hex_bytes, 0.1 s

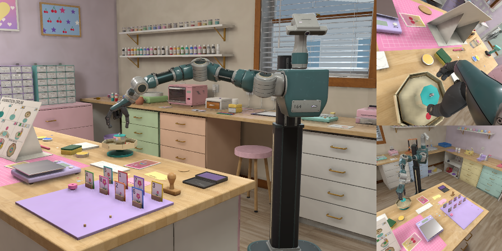R -341 311 1870, -1 100 0, -100 -1 7, 66, tips 15 6 124, 24 87 125, 7 87 126, -10 41 62, -21 39 57. Base. Camera 459, 0 16 99, 100 0 0

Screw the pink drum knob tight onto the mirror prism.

9318157D97FF7FF7D44E8800800800800800800800800800801804810800800800800800800
